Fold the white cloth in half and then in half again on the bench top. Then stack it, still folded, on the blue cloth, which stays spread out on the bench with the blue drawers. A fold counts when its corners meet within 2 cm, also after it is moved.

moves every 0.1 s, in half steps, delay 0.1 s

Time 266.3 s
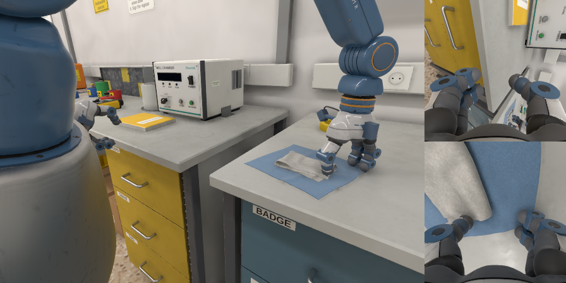C520 R571556367497600499594503533065t500455616i515542617m485543617e523444353 L425545408552557563537418544040t500532616i515470617m485470617e330475369

Rt500498500m500503501
R496504498t500497500m500504501
R494504498t500497500i500504500m500505500
R494504498m500505500
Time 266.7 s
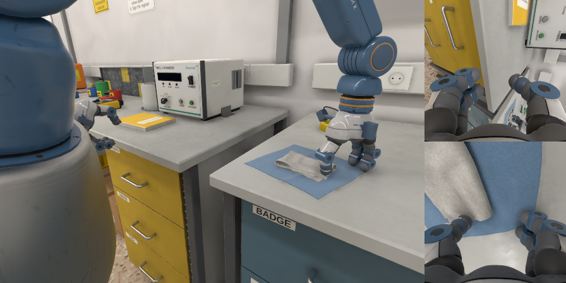C520 R571556366497600498595504532070t500453616i515546617m485545617e523444354 L425545408552557563537418544040t500532616i515470617m485470617e330475369

R494504498t500497500i500503501m500507500
R496504498
Rm500506500
hold
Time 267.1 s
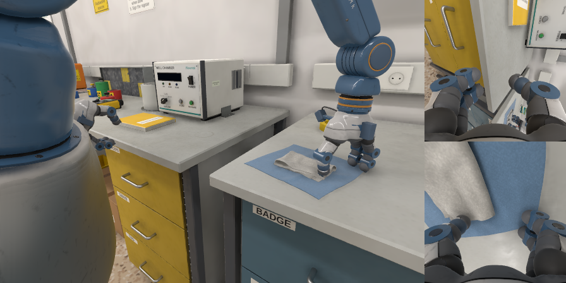C520 R570556366497600498595504532076t500450616i515548617m485550617e523443354 L425545408552557563537418544040t500532616i515470617m485470617e330475369

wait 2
Rm499501501
hold
Rt500498500i501503500m499501501
R498506498
R496506498t500497500i501504500m499502500
R496506498t500497500i500505500m499503500
R496506498
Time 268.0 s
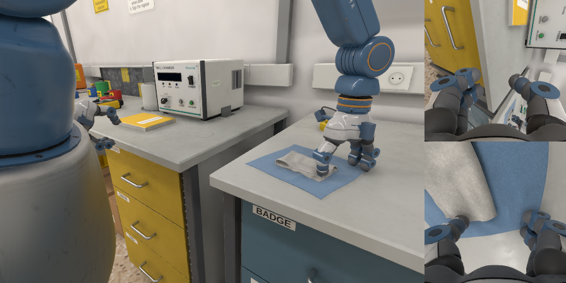C520 R569556366497600498595503532081t500448616i515551617m485553618e522443354 L425545408552557563537418544040t500532616i515470617m485470617e330475369

R496506498i500504500
Rm499501500
Rm499500500
Ri500501500
Rt500498500i500502500m499500500
R498502498
R498500498t500497500i500503500m499502500
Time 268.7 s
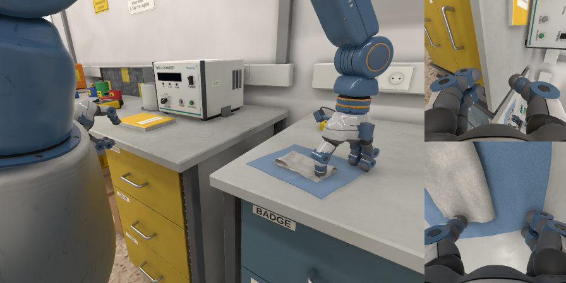C520 R569556366497600499595503533086t500446616i515555617m485554617e522442353 L425545408552557563537418544040t500532616i515470617m485470617e330475369

R500494500
R500486500t500497500i500503500m499502501
R500478500t500496500m500503500
R498474498t500497500i500501500m501502500
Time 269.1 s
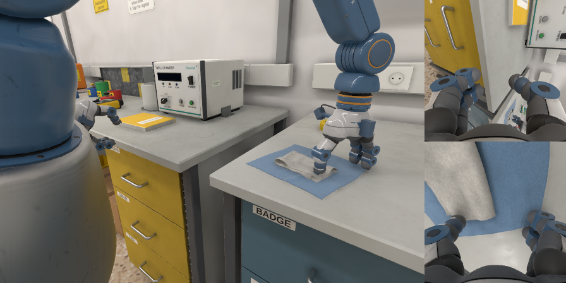C520 R569553366496600498594504532092t500443616i515558617m484557618e522440353 L425545408552557563537418544040t500532616i515470617m485470617e330475369

R498480500502488500500t500496500i500502500m501503500
R496488500502472500500
R492492500502464500500
R490492501502464500500
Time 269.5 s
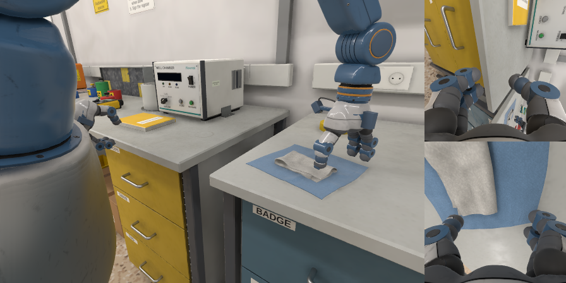C520 R568550366496600499588504548097t500440616i515559618m485559618e521437351 L425545408552557563537418544040t500532616i515470617m485470617e330475369

R490492501502464498500
R490492501502462498500
R488490501502462500500
R488492501502464500500
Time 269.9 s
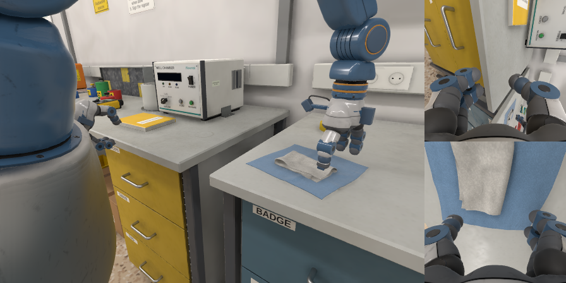C520 R565548366497600499571502571098t500439616i515559618m485559618e521434349 L425545408552557563537418544040t500532616i515470617m485470617e330475369

R486492501502464500500
R484494501502464500500
R482496501502464498500
R482496503502464498500
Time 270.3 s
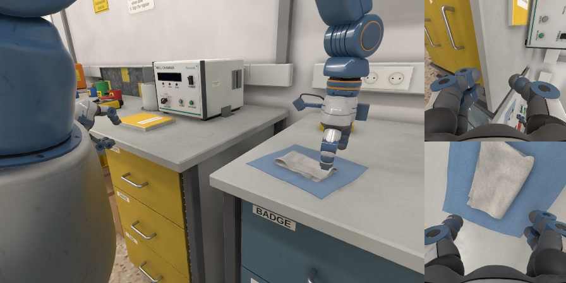C520 R562547367498600500548501588098t500439616i515559618m485559618e520431346 L425545408552557563537418544040t500532616i515470617m485470617e330475369

R480498503500462500500
R482500503502462500500
R484500503502464500500
R486500501502464500500
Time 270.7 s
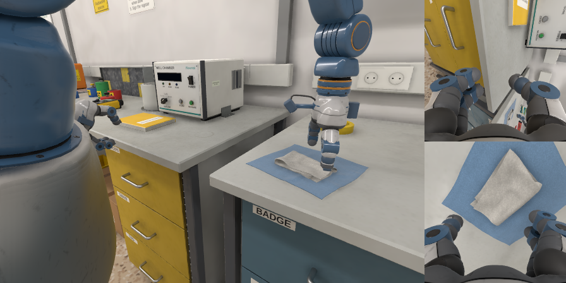C520 R558547368498600501522499598098t500439616i515559618m485559618e520429345 L425545408552557563537418544040t500532616i515470617m485470617e330475369

R486500501502464500500
R486500501502464498500
R486500501502464498500
R488500501502464500500
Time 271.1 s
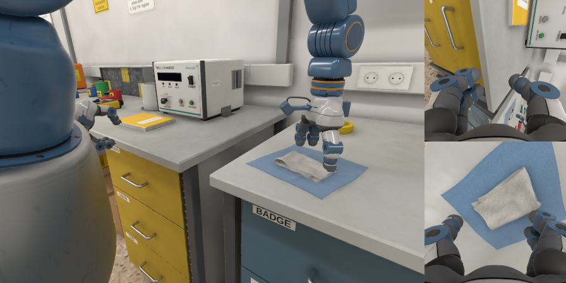C520 R555547368498600502494498600098t500439616i515559618m485559618e520428343 L425545408552557563537418544040t500532616i515470617m485470617e330475369

R490500499502464500500
R490500499502462500500
R492500502502462500500
R492500502502464498500
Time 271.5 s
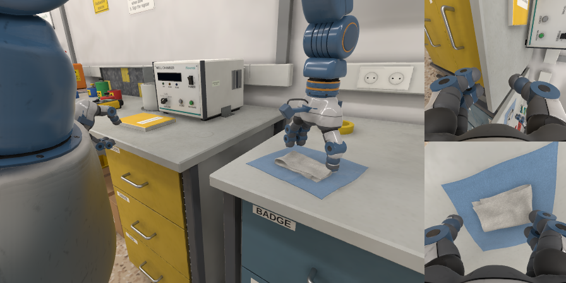C520 R553547368498600503466496594098t500439616i515559618m485559618e521427341 L425545408552557563537418544040t500532616i515470617m485470617e330475369

R494500500502464498500
R494500500502464500500
R496500500500476500500
hold
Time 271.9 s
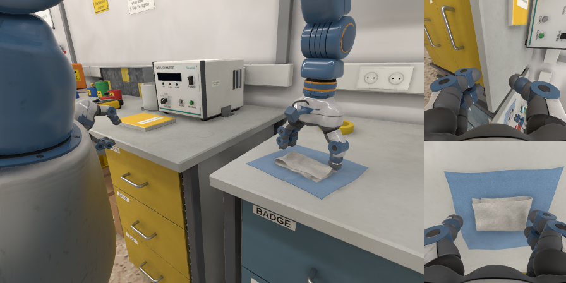C520 R552547368497600503445496583098t500439616i515559618m485559618e522427339 L425545408552557563537418544040t500532616i515470617m485470617e330475369

hold
R494500496504500502500t500498500i500502500m500502500
R488500493506500504500
R483504487506500504500i500502500
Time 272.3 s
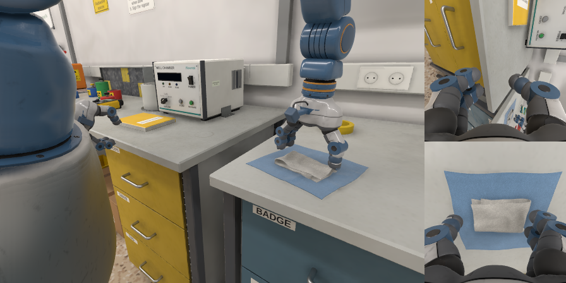C520 R550547368496600505444493583100t500438616i515560618m485561618e523427337 L425545408552557563537418544040t500532616i515470617m485470617e330475369

R477510485506500504500
R475516485508502504500
R479518487508500504500
R484518491506500504500
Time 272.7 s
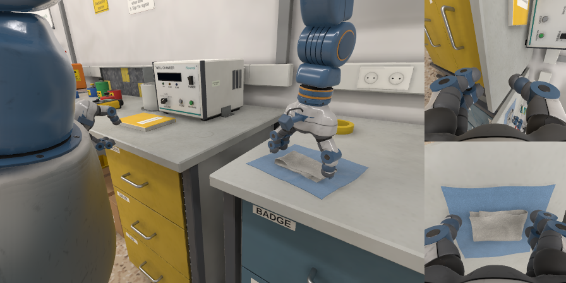C520 R545550365493599511445487582101t500437616i515561618m485561618e525427333 L425545408552557563537418544040t500532616i515470617m485470617e330475369

R492516494504500504500
R496514498504500502500
R500512500502500500500
R500508498
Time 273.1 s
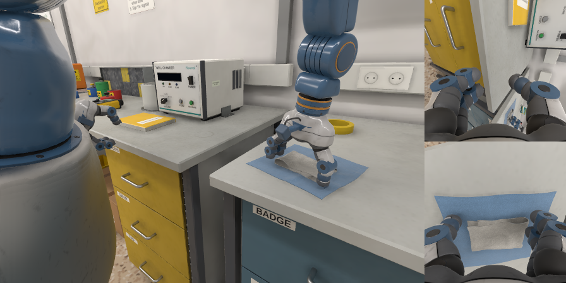C520 R544553364491599513445484582101t500437616i515561618m485561618e527430332 L425545408552557563537418544040t500532616i515470617m485470617e330475369

R500506498498500500500
hold
hold
R500504500500500498500
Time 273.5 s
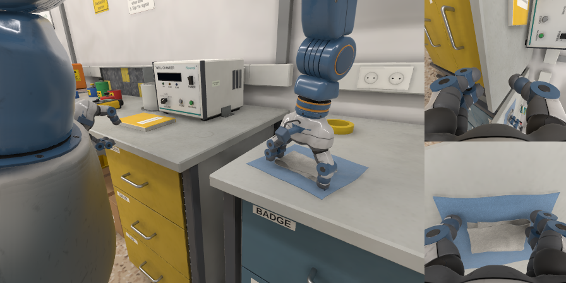C520 R544554364492599512445486582101t500437616i515561618m485561618e527430333 L425545408552557563537418544040t500532616i515470617m485470617e330475369

R498504500498500498500t500498500i500502500m500502500
R498504502496500498500t500497500
R498504504496500498500t500496500i500504500m500503500
R498504504498500498500t500496500m500503500
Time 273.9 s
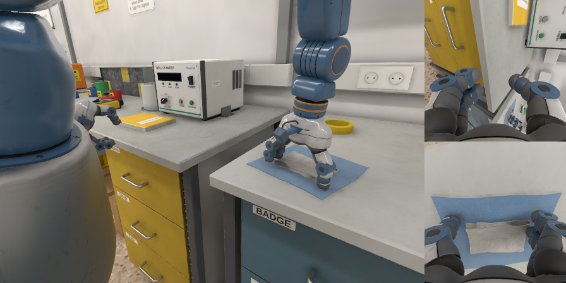C520 R544555364494599509444489582106t500435616i515563618m485563618e526430336 L425545408552557563537418544040t500532616i515470617m485470617e330475369

R498504504498500498500
R498504502496500498500t500498499
R500504500496500498500
R500504500498500498500
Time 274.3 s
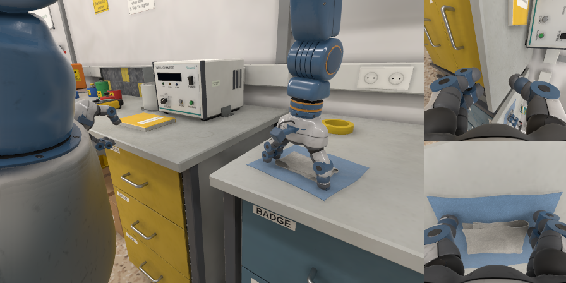C520 R544555365496600506444493583111t500432616i515565618m485565618e524430339 L425545408552557563537418544040t500532616i515470617m485470617e330475369

R500504500498500498500t500501500
hold
hold
Rt500502501
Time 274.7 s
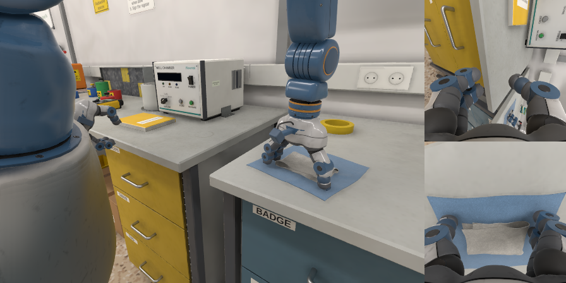C520 R544556365497600505444494583111t500432615i515565618m485566618e523430341 L425545408552557563537418544040t500532616i515470617m485470617e330475369

R500498500t500501501
R500496500
R500492500t500501501
R500484500t500501500
R500478500t500505500i500495500m500496500
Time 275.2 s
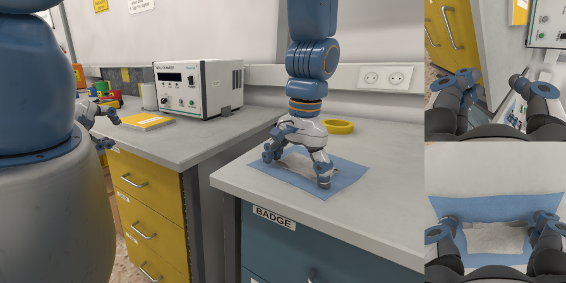C520 R544554365497600505444494583110t500433616i515565618m485566618e523429340 L425545408552557563537418544040t500532616i515470617m485470617e330475369

R498474500
R498476498500496500500t500508500i500491500m500491500
R500486496500484500500t500511500i500489500m500489500
R502494496498476498500t500511500i500489500m500489500
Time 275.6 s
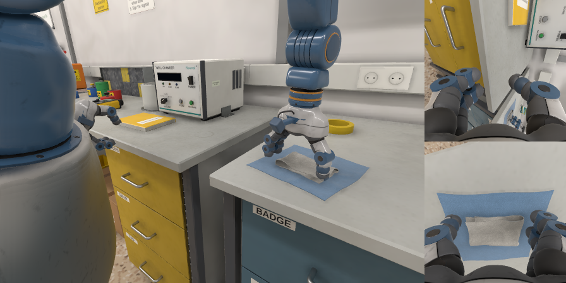C520 R543549365497600505442494581098t500439616i515559618m485560618e521425338 L425545408552557563537418544040t500532616i515470617m485470617e330475369

R502496494498472498500t500511500i500489500m500489500
R502496494500472498500t500511500i500489500m500489500
R500496494500474498500t500511500i500489500m500489500
R500496492498474498500t500511500i500489500m500489500
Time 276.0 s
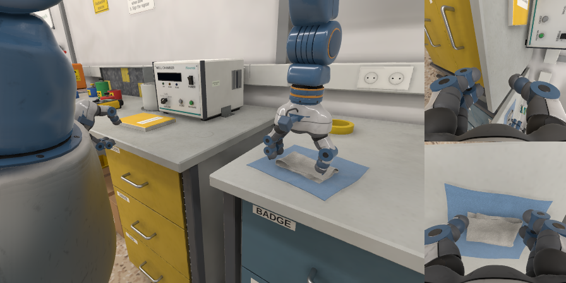C520 R544549364497600504426495567074t500451616i515547618m485548618e521425337 L425545408552557563537418544040t500532616i515470617m485470617e330475369

R500496492498472498500t500511500i500488500m500488500
R500496492500472498500t500512500i500488500m500488500
R500496492500472498500t500513500i500487500m500487500
R503496490498474498500t500513499i500487499m500487499
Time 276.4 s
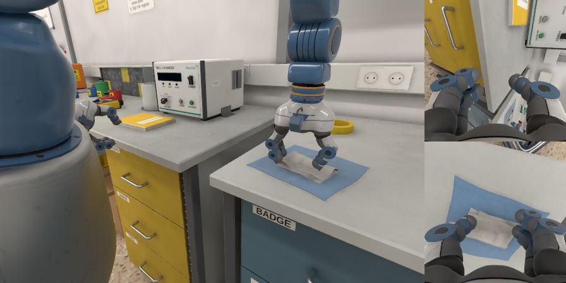C520 R544548362498600503414497550049t500463616i515535618m485536618e522424335 L425545408552557563537418544040t500532616i515470617m485470617e330475369

R503494490498474498500t500513499i500487499m500486499
R501496490500472500500t500503499i500498499m500498499
R501500490500472500500t500504499i500497499m500497499
R502504492498474498500t500503500i500497500m500496500
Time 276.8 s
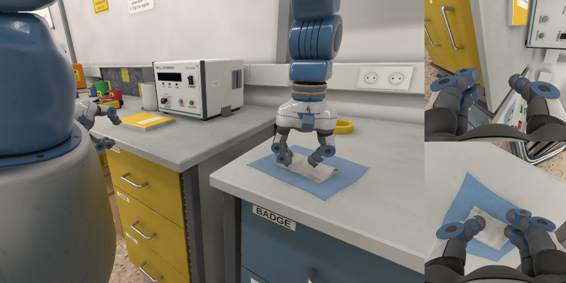C520 R544547360499600502405498531028t500474616i515525617m485525617e522424333 L425545408552557563537418544040t500532616i515470617m485470617e330475369

R502508494498474498500t500504500m500496500
R500508498500472498500t500504500i500496500m500496500
R500508498500472498500t500501500i500499500m500499500
R498508498498474498500t500503499i500498499m500497499
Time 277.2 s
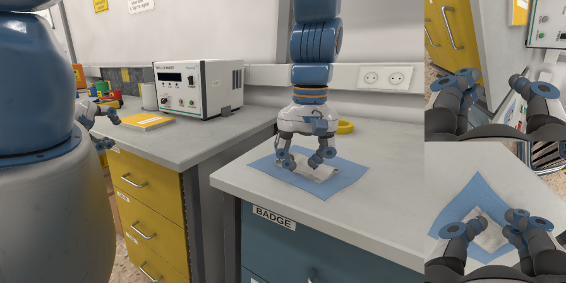C520 R545549359500600501401500511021t500478616i515522617m485522617e523425333 L425545408552557563537418544040t500532616i515470617m485470617e330475369

R500508500498474498500t500501500i500499500m500499500e499506510
R500508500500472498500e500504508
R500506500500472498500t500503499i500497499m500497499e502504504
R500506498500478498500t500506497i500495498m500495498
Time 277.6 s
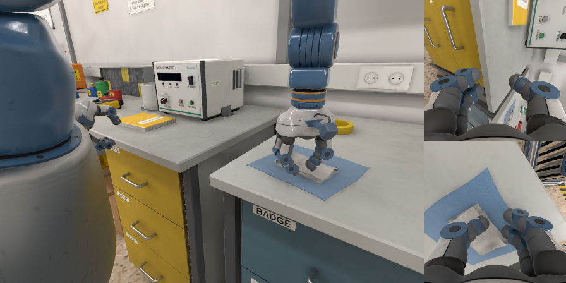C520 R545551359501600501400501490019t500479615i515521617m485521617e523426335 L425545408552557563537418544040t500532616i515470617m485470617e330475369

R500506500500486498500t500499500i500501500m500501500
R500504500500494500500t500501500i500499500m500499500
R500504500t500502499i500498499m500498499
R500504498500500500500t500505498i500496499m500496499
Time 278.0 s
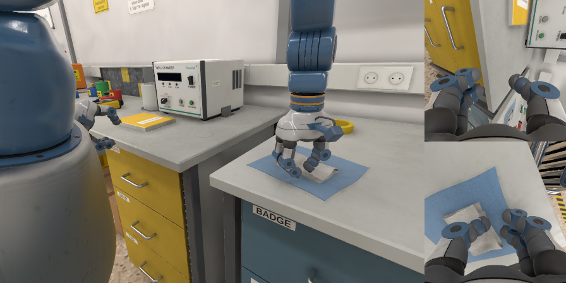C520 R545552359502600501402502481016t500481615i515519616m485519616e524427335 L425545408552557563537418544040t500532616i515470617m485470617e330475369

R500504498
Rt500497502i500503501m500502501
Rt500495503i500502502m500503502
R500500500i500503502
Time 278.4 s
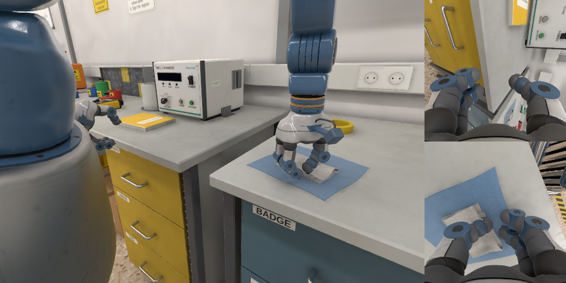C520 R545553359502600501402502481011t500484614i515517616m485517616e524427335 L425545408552557563537418544040t500532616i515470617m485470617e330475369

hold
hold
R500506500500500494500
R498512500501500488500
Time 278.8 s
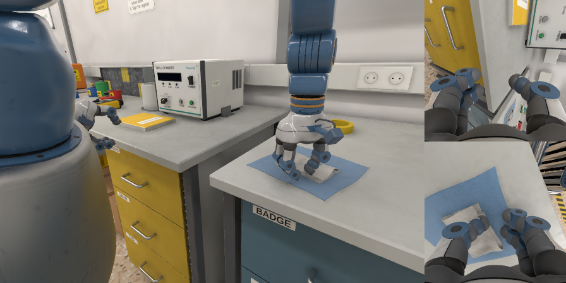C520 R545553359504600501402504481017t500480616i515519617m485519617e523427337 L425545408552557563537418544040t500532616i515470617m485470617e330475369

R498512500503498488500
R500508500503498490500
R500506498500500492500
hold
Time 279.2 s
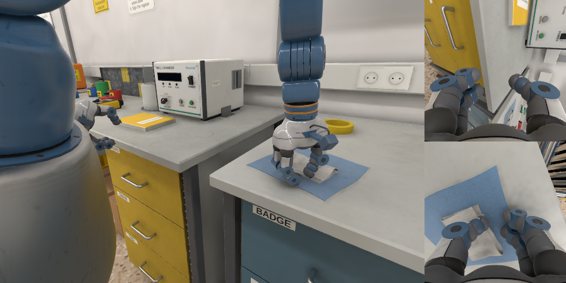C520 R544555359511599502403511481017t500480616i515519617m485519617e520428344 L425545408552557563537418544040t500532616i515470617m485470617e330475369

R500500500500500498500
hold
hold
R500502498499502510500
